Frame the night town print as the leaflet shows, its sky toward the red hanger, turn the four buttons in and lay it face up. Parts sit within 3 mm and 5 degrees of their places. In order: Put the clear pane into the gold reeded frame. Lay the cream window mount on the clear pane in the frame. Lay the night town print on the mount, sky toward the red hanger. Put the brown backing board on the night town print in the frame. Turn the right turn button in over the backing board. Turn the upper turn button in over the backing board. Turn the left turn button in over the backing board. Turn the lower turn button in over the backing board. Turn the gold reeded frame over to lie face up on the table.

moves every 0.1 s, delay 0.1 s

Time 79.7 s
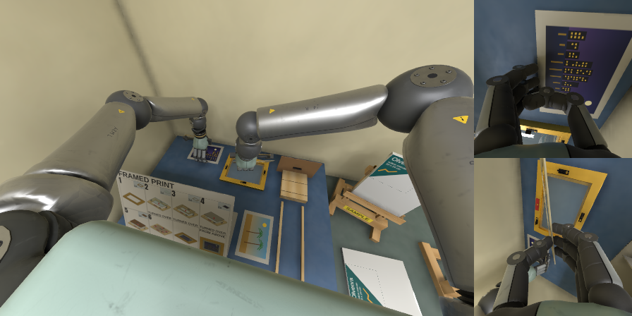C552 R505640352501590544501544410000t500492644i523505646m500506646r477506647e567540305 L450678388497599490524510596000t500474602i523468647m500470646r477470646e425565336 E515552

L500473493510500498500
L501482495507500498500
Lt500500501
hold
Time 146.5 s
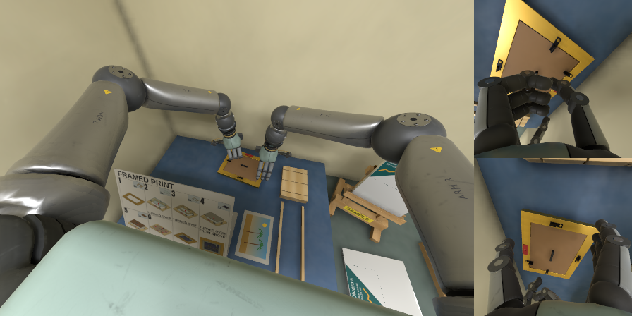C552 R530662364494599513487512402126t500424645i523574646m500573647r477574647e579559303 L494662380517598506491496600000t500500645i523489608m500489608r477489608e429552337 E515552

R509495497503499501500 L500496492500517505500
R508496497503499501500 L500496493500517505500
R507497497502499501500 L500497493499517506500
R507497498502499501500 L501497493499517506500e516499501
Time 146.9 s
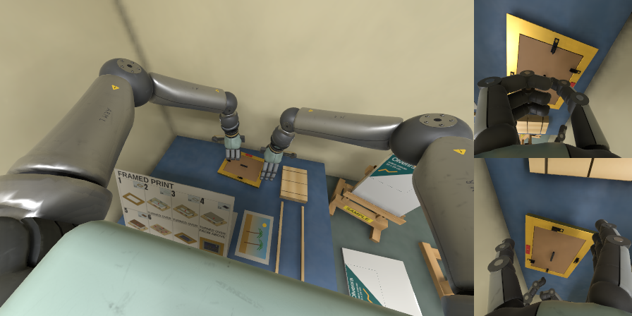C552 R534660363492598518489517402126t500424645i523574646m500573647r477574647e586558301 L494660377510599502518496598000t500500645i523489608m500489608r477489608e435549337 E515552

R505497498502499501500 L501496493500517505500e514503500
R504498498501499501500 L500496493500515505500e514501500
R503498498 L500497493500512505500
R502498498501499500500 L500498496500507503500
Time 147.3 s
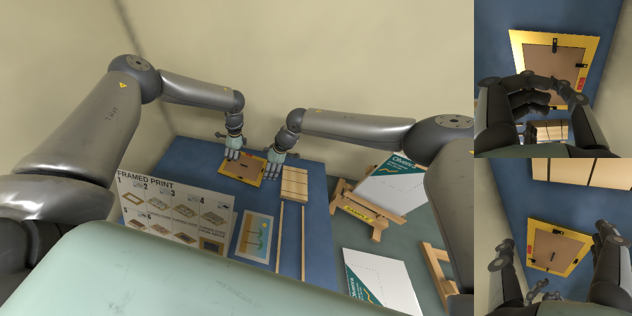C552 R536659362490598520490519402126t500424645i523574646m500573647r477574647e590557299 L494659375502600500542499591000t500500645i523489608m500489608r477489608e440547337 E515552

L500500497500503501500
R500500499500500500500
hold
L499499499
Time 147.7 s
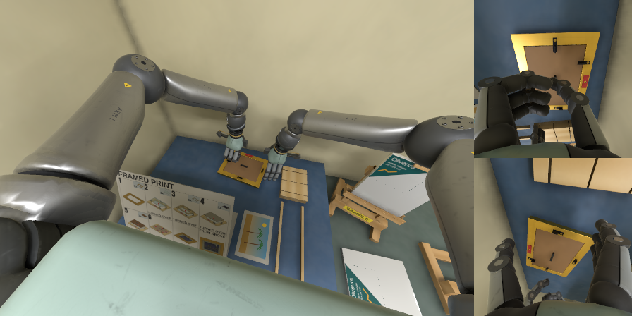C552 R537660362490597520491519402126t500424645i523574646m500573647r477574647e590558299 L495659374500600500548500588000t500500645i523489608m500489608r477489608e442547337 E515552

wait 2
L500499499
hold
R499499499
hold
